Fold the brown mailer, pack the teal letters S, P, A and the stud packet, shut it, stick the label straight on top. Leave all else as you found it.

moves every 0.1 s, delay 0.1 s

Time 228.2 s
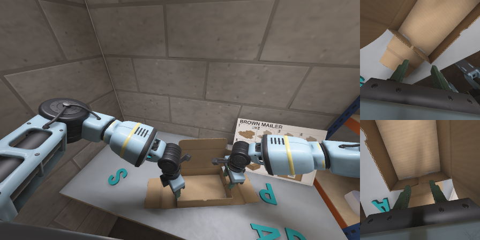C535 R559647326500600501495499600048e614554286 L493636314502600501554499416059e422546316

L477500512499481500507e476498494
L477502511499481499500e477501494
L478505510500481499506e479502493
L479510508500481500500
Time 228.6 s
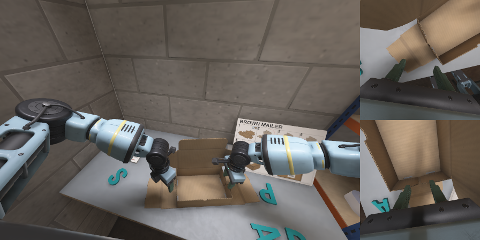C535 R559647326500600501495499600048e614554286 L482636319503600500576498435072e412546313

L480514506499481500507
L481518504499481499500
L483520504499481499506
L487522503499481499500
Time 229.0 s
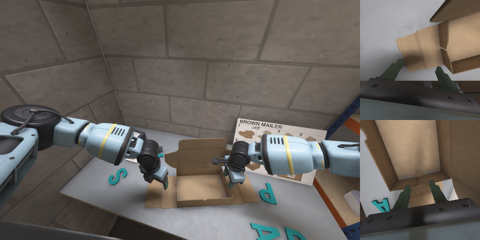C535 R559647326500600501495499600048e613554286 L473641322504600501592496460085e404549310

L490523503499482500506
L494524501499482500500e500514499
L498525501499482499504e502514500
L500520500499486499500
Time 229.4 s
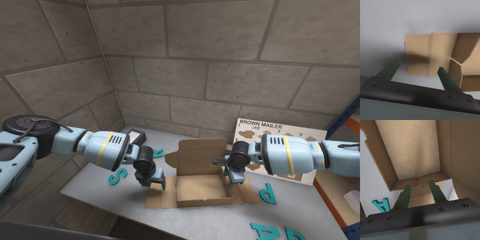C535 R559647326500600501495499600048e614554286 L469651323505600500599495488096e402556309

L500514500500490500500
L501507501500494500500
L500504501
L500502501
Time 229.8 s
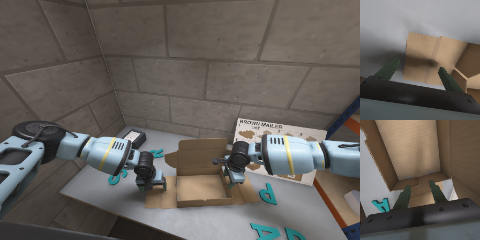C535 R559647326500600501495499600048e614554286 L468658323505600500600494504100e403560309

L500501500500500500500
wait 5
L501501500
hold
hold
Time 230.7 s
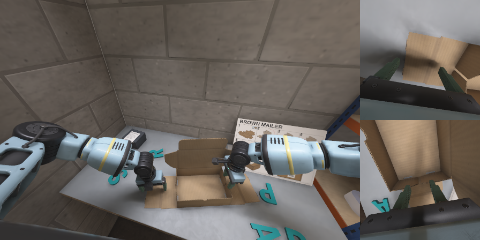C535 R559647326500600501495499600048e614554286 L468658323506600501600494505100e403560308

hold
L503506501
L505512501500499500500
L505514500
L503512501
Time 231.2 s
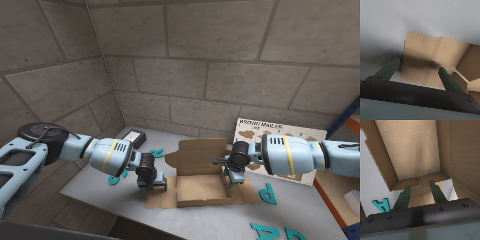C535 R559647326500600501495499600048e614554286 L469661323506600501600494505100e404562309

L504507501
L505504501
L507504501
L508502501
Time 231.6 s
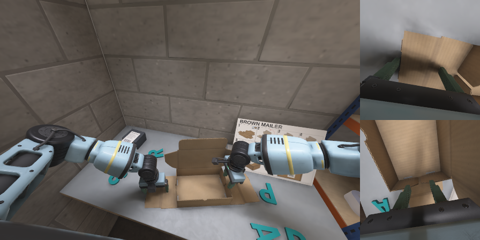C535 R560647326500600501495499600048e614554286 L470663323504600501600496506102e407564310

L508501501
L507500501
L506498501500501496500
L506495501500501495500
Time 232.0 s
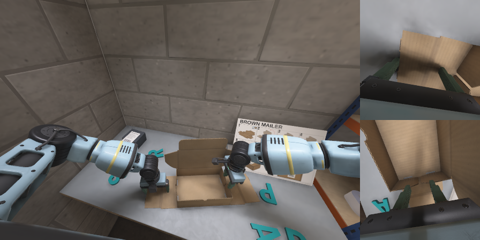C535 R560647326500600501494499600048e614554286 L471663323503600500600497506102e408564310

L506491501500500493500
L506487501500500490500
L507483501501500486500e478492491
L508481501501500484500
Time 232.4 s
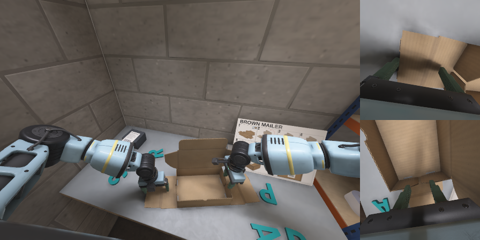C535 R560647326500600501495499600048e614554286 L471660323511599500599489506102e403563308

L509480501501501483500
L511480501501501482500
L513479501501500482500
L515480501501500482500
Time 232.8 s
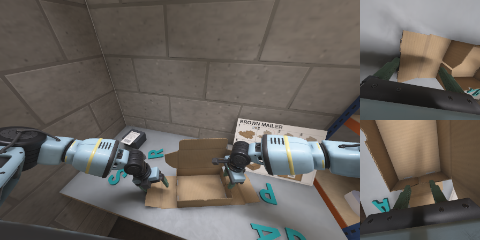C535 R560647326500600501495499600048e614554286 L472652323532595502595468505102e392560302

L519486501500500486500
L523492501500500491500
L524493501500501494500
L523492501
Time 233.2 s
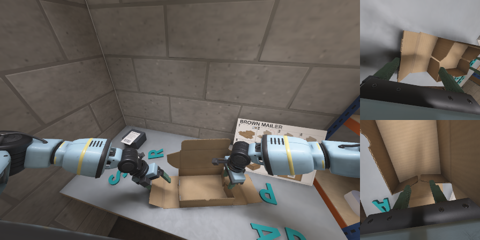C535 R560647326500600501494499600049e614554286 L478645323546589503588453505102e388560300

L524487501500500497500
L525484501500500498489e514493510
L524483501500500499500
L523482502500500500483
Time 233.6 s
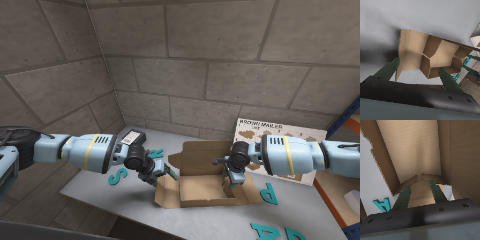C535 R559647325500600500494500600050e614554286 L486640323547588502588453505097e393558303

L523486502500500501500
L525489502500500502490
L527493503500500500500
L529496503500500498493
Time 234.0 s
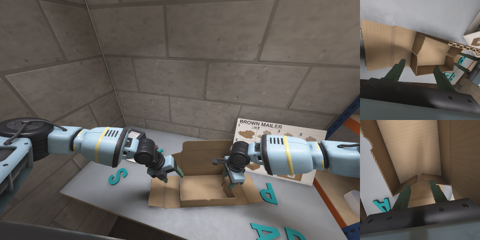C535 R559648325500600500494500600050e613554286 L496633324546589502589454505069e401556308

L528501502500500497500e521504509
L523501502500500497492e517503507
L499490501500500499500e496493499
L473478500500500502494e475482491
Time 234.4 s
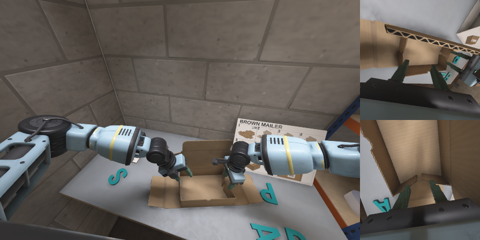C535 R559647325500600500494500600050e613554286 L507632324549587502587451505055e409557312

L465480499500500503500
L470490498499500503495
L474493499499500503500
R501511499500500500497 L474495500500500503495
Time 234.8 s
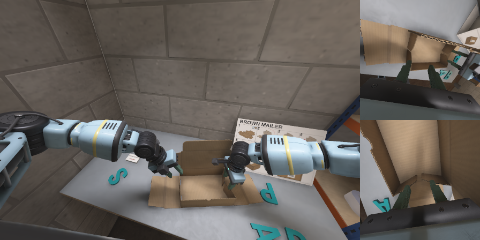C535 R560648325500600500494500600050e614554286 L495625324546589503589454505044e399551308

L472500500500500503500
L471506499499500503494
L472508500499500503500e483498488
L472509499499500504497e485497489
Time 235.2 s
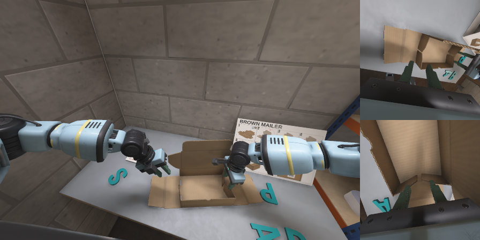C535 R559648325500600500494500600049e613554286 L483624323542591503590458505033e389550302

L474510500500501504500
L475513499500500503495
L475514500500500502500
L477513500499500502500
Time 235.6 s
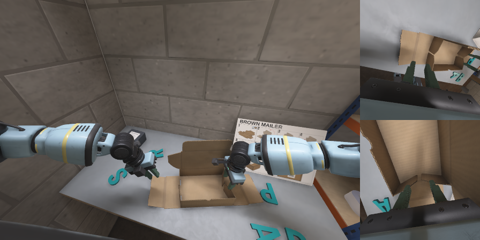C535 R559647325500600500494500600049e613554286 L471628323538593502592462505025e383550296

L486509500
L496503501500500501500
L500501501
hold
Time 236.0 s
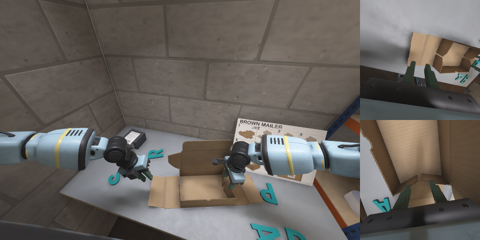C535 R560647325500600500494500600049e614554286 L465632322536593502593464505025e379551293

L501502501500500501518
L502508502500500504500
L504516502499500508539
L506523501499500512500e527502522
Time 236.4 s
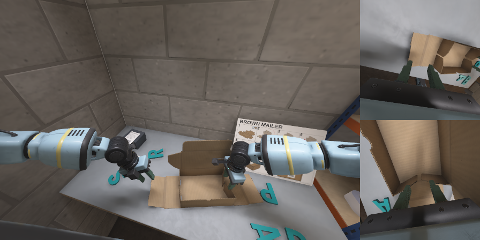C535 R560647325500600500494500600048e614554286 L465633322533594502594467505043e381551295

L507529501499500515540e535504526
L508535501499500515528e539511526
L507540501499500514515e538517522
L504534501500500509500e526517513
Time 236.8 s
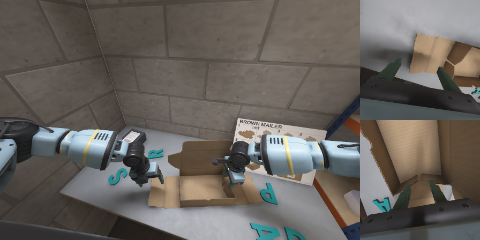C535 R559648325500600500494500600048e613554286 L468646323514599500599486505099e395554305

L501524501e512513504
L500515500
L501508500
L500504501
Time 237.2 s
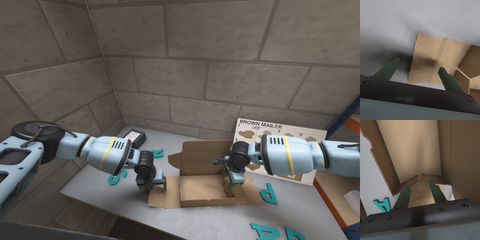C535 R560648325500600500494500600048e613554286 L469657323506600500600494505100e403560309

L500502501
hold
hold
hold
R509510499 L509507503
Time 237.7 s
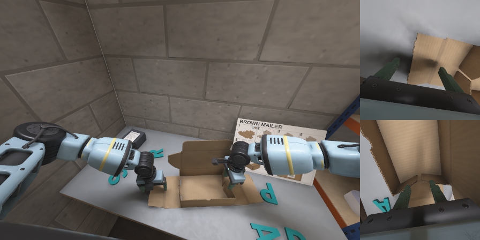C535 R560648325500600500494500600048e613554286 L469658323506600500600494505100e403561309

R516510500 L517514504499501500500
R514511500 L515515503
R509511499500500500503 L508512502
L504507501
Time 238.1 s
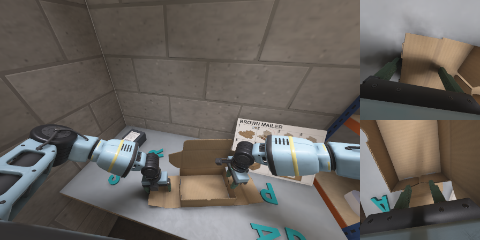C535 R563647326499600501494499600046e616554284 L474663324506600500600494504100e408564310

L505505501
L507504501
L508503501
L508502501
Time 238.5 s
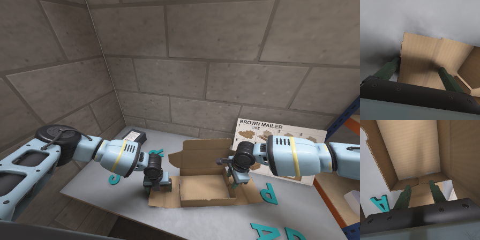C535 R564647326499600501494499600047e617554284 L475663324503600500600497505102e411565311

L506501501
L505498501
L503496501500500496500
L501492501501500493500
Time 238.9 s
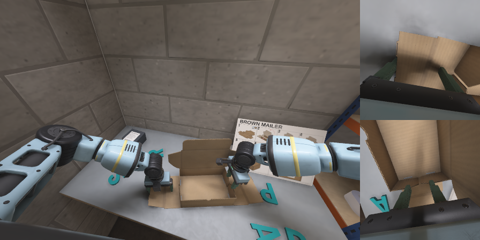C535 R563647326499600501494499600047e617554284 L476662324505600500600495505101e411565311

L501489501501500491500e482493494
L502485501500500489500e479492492
L503483501500500487500e475494490
L503483500500500485500e473496487
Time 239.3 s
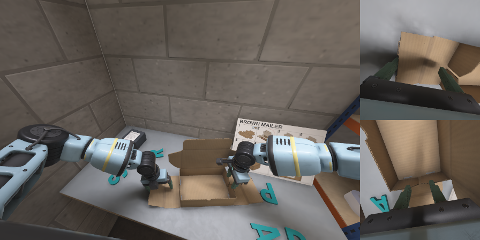C535 R564647326499600501494499600047e617554284 L477657324520598501598480505100e404563309

L504482500500500484500
L507480501501500484500
L509483501500500485500
L513488501500501489500
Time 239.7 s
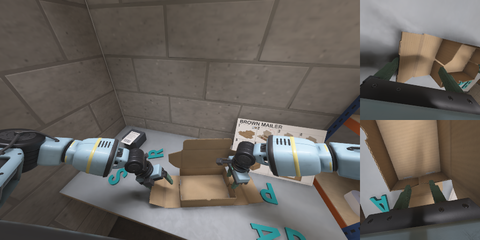C535 R564647326499600501494499600047e617554284 L479649324542591502591458504100e393561303

L517492502500500493500
L518493502
L517492502
L518486501500500501500
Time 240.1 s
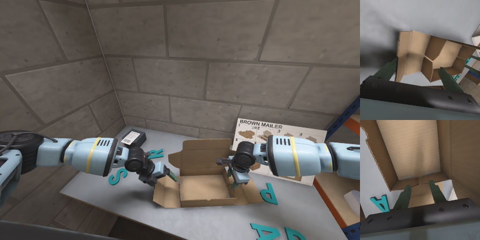C535 R564647326499600501494499600047e617554284 L485644324550587502587450504101e392562302

L520481501500501501489
L521481502500501502500e515488511
L522483502500500502481e518488512
L524486502500500502500
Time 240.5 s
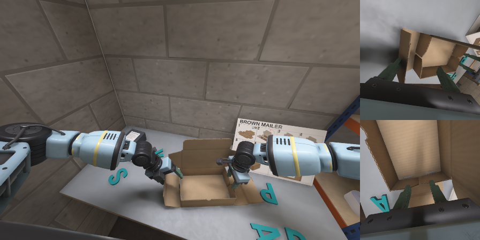C535 R564647326499600501494499600048e617554284 L493637325547588502588453504083e397559306

L526490502500500502490
L528494502500500500500
L529497503500500498492
L529501502500500497500
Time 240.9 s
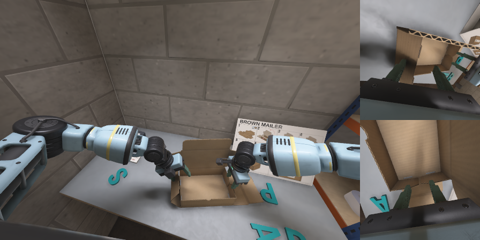C535 R564647326499600501494499600047e617554284 L504632325546589502589454504063e407557311

L524502502500500496492e516504505
L499491501500500499500
L473478500500500502495
L466479500500500503500
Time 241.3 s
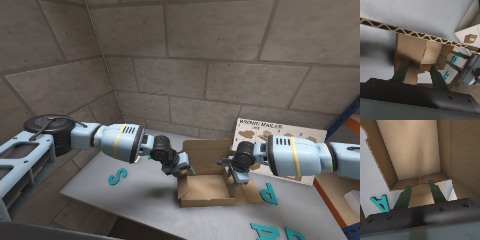C535 R564647326499600501494499600047e616554284 L508629325548588502588452504049e411557312

L470488499500500503495
L473493500
L474495500499500502495
L473500500499500503500e482493490
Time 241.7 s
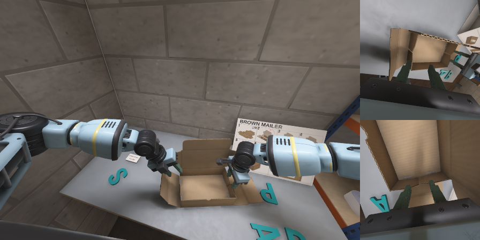C535 R564647326499600501494499600047e616554284 L495624325545589502589455504039e399552308

L472505499500500504494
L472508500500500504500
L473509500499500504496
L474511499499500503500
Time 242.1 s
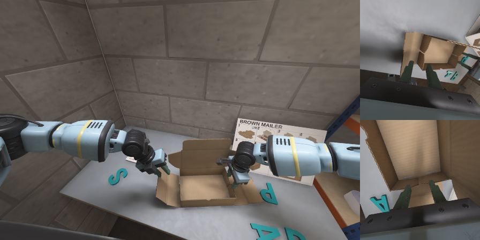C535 R564647326499600501494499600047e617554284 L482625324540591502591460504029e391550303

L475513499500500503496
L478513500
L481511500500500502500
L487507501
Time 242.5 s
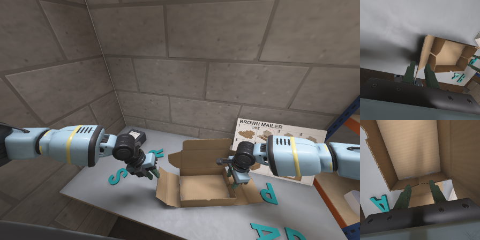C535 R564647326499600501494499600047e617554284 L472631323537593502593463504025e384552298

L493504501
L498502501499500501500
hold
hold
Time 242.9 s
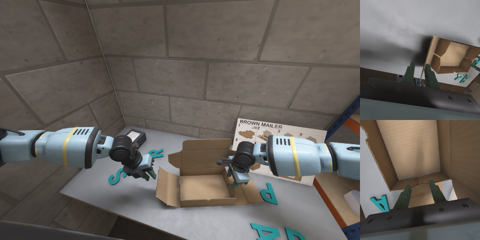C535 R564647326499600501494499600047e617554284 L469632323536593501593464504025e382552296

hold
hold
L494518501e499504499
L489534500500500500503e499511498
L496534500500500499500e503515501
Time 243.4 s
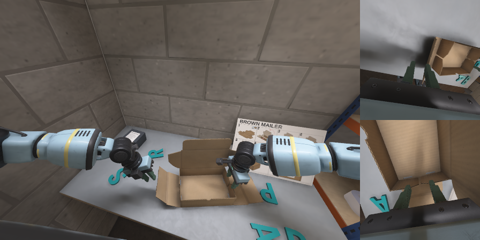C535 R564647326499600501494499600047e616554284 L467637324536593501593464504027e382553296

L508524501500500498508e508514506
L516516501500500498500e511511508
L517509501500500497516e510508508
Re496502503 L518503502501500496500
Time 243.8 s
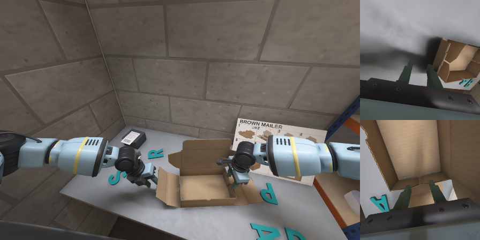C535 R564647326499600501494499600047e617554284 L470647323538592501592462504043e385559298

L518501502500500494518
L523496503500500492500
L527496501500500491512
L531498501500500492500
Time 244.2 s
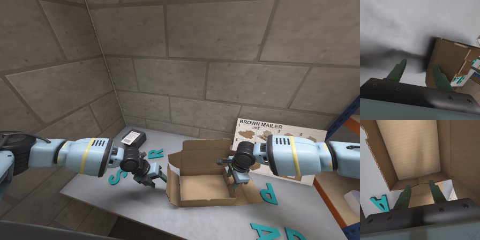C535 R564647326499600501494499600047e616553284 L479646324547588502588453504074e389561300

L533501502500500493500
L534504502500500495500
L534506502501500498491e525508513
L533506502504500502500e530506515
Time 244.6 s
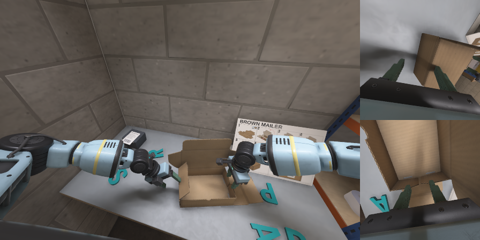C535 R564647326499600501494499600047e616553284 L494646325556583502583444504076e395566303

L531506502507500506496e531506514
L524506501508500507500e527506511
L513505501507499508495
L506504501507499508500
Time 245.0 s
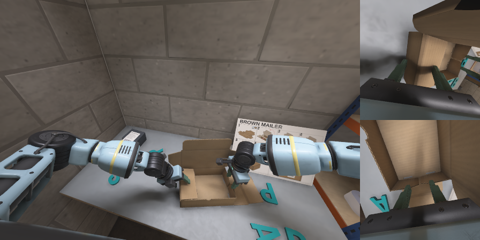C535 R564647326499600501494499600047e616553284 L504648325549586510587451499060e407568309

L504504501507499508497
L503504501507498508500
L501504502506498508496
L500505502506498509500
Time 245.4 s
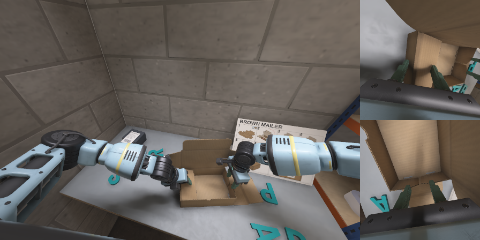C535 R564647326499600501494499600047e616553284 L506649325539590520592461496054e413570311

L499505502507498509496
L499506501507498509500
L499506501506498508496
L498507502506497508500
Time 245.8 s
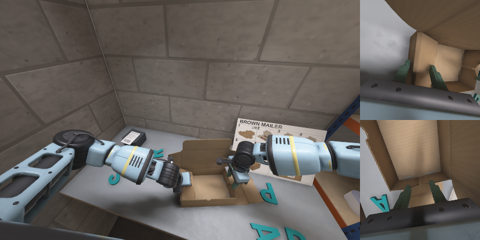C535 R564647326499600501494499600048e616553284 L506650325526591531596474496047e419571312

L499508502506497508497e518502503
L498508502506497508500
L499508503507497508496
L498509502506497508500
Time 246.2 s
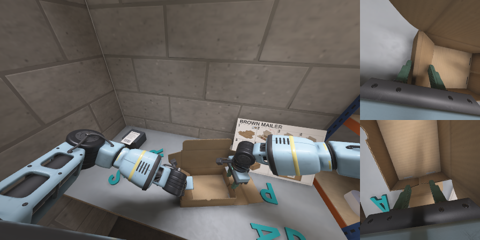C535 R564647326499600501494499600048e616553284 L505653325514590540599485498041e426571313

L499510502506497508495
L498512503508496508500
L498513503510496508490
R502507499 L496510502508497505500
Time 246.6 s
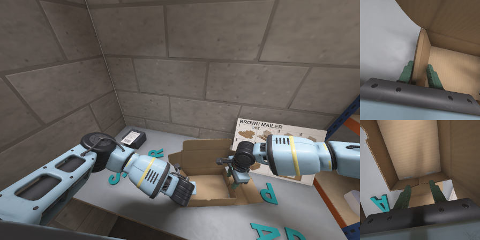C535 R564647326499600501494499600048e616553284 L504656326501586551600498503030e434575313

R501504499 L498505501505499501490
R501503499 L494503500503500500490e498499500
R501504499 L493501500501500500491
L494499500500500500492
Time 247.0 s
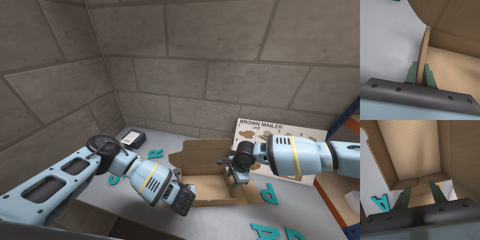C535 R564647325499600500494500600048e616553284 L501658326498582557600500504011e437577312

L498498500500500500495
L500498500500500500495
hold
L501500500
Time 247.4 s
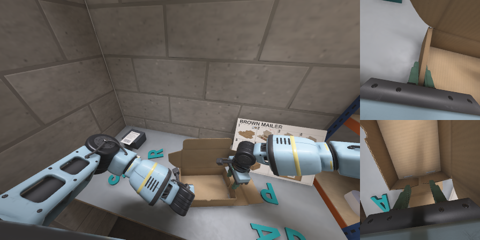C535 R564647325499600500494500600048e616553284 L500657326496582557600501504009e436576312

L500503500
L500508500
L500511500
L500510500
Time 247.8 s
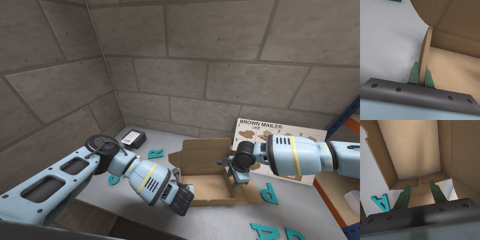C535 R564647325499600501494499600048e616553284 L501658326497582557600500504009e436577312

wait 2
L500512500
L500514500
L500516500
L500518500
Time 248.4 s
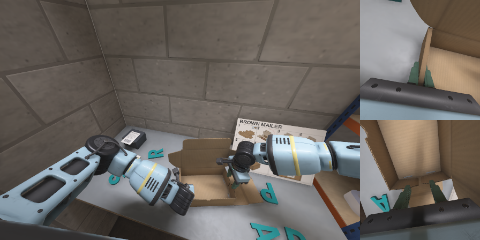C535 R564647326499600501494499600048e616553285 L501658327497582558600500504009e436577313

L500518500
hold
hold
hold
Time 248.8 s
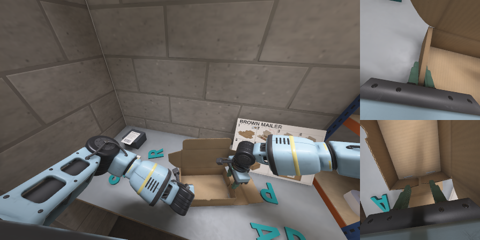C535 R564647326499600501494499600048e616553285 L501659327497582558600500504009e436578313

hold
hold
L500516500499500500510
L500515500499500500504
